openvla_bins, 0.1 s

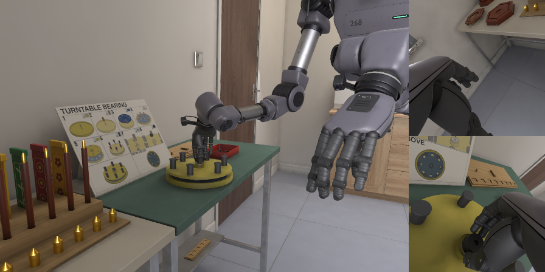R -19 78 1074, -1 98 20, -19 -19 96, 33, tips 15 24 124, 23 72 126, 5 73 126, -13 67 122, -32 68 109. L 212 67 472, -1 98 19, 79 -11 60, 96, tips 15 12 123, 26 -105 124, 5 -106 125, -16 -106 122, -40 -102 103. Base. Camera 360, 1 -98 -19

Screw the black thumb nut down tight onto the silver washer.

128 128 128 128 121 127 94 128 128 128 128 128 128 128 128 128 128 131 128 127 131 128 128 128 128 128 128 128 255 128 128 128 128 128 128 128 128 128 128 128 128 128 128 128 128 128 128
